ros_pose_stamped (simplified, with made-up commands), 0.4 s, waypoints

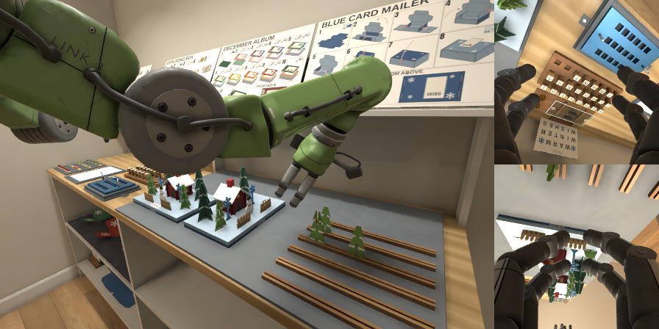R 460 -219 141, 0 50 -87, -98 -18 -10, 13, tips 18 -14 146, 18 15 146, -18 14 147, -18 -14 147. L 412 465 235, 17 13 -98, -53 85 2, 85, tips 18 50 147, 18 -51 146, -18 -51 146, -18 51 146. Base. Camera 36 -446 348, 75 61 -27, 62 -78 -5
right_pose: {position: {x: 0.4597, y: -0.2189, z: 0.1410}, orientation: {x: -0.752, y: 0.607, z: 0.163, w: 0.201}}
right_gripper: {position: 0.0129}
right_thumb: {thumb_x: 0.0184, thumb_y: -0.0141, thumb_z: 0.1463}
right_index: {index_x: 0.0184, index_y: 0.0148, index_z: 0.1461}
right_middle: {middle_x: -0.0184, middle_y: 0.0139, middle_z: 0.1466}
right_ring: {ring_x: -0.0184, ring_y: -0.0145, ring_z: 0.1466}
left_pose: {position: {x: 0.4123, y: 0.4650, z: 0.2351}, orientation: {x: -0.272, y: 0.956, z: 0.040, w: 0.098}}
left_gripper: {position: 0.0850}
left_thumb: {thumb_x: 0.0182, thumb_y: 0.0503, thumb_z: 0.1468}
left_index: {index_x: 0.0184, index_y: -0.0508, index_z: 0.1464}
left_middle: {middle_x: -0.0184, middle_y: -0.0508, middle_z: 0.1464}
left_ring: {ring_x: -0.0184, ring_y: 0.0507, ring_z: 0.1464}
base: {forward: 0.0000, left: 0.0000, turn_left: 0.000}

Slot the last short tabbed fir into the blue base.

right_pose: {position: {x: 0.4721, y: -0.2466, z: 0.1410}, orientation: {x: -0.674, y: 0.674, z: 0.210, w: 0.215}}
right_gripper: {position: 0.0131}
right_index: {index_x: 0.0184, index_y: 0.0151, index_z: 0.1463}
right_middle: {middle_x: -0.0184, middle_y: 0.0138, middle_z: 0.1463}
right_ring: {ring_x: -0.0184, ring_y: -0.0146, ring_z: 0.1466}
left_pose: {position: {x: 0.4122, y: 0.4647, z: 0.2353}, orientation: {x: -0.273, y: 0.956, z: 0.040, w: 0.098}}
left_gripper: {position: 0.0845}
left_thumb: {thumb_x: 0.0180, thumb_y: 0.0495, thumb_z: 0.1465}
left_index: {index_x: 0.0184, index_y: -0.0507, index_z: 0.1461}
left_middle: {middle_x: -0.0184, middle_y: -0.0507, middle_z: 0.1461}
left_ring: {ring_x: -0.0184, ring_y: 0.0507, ring_z: 0.1461}
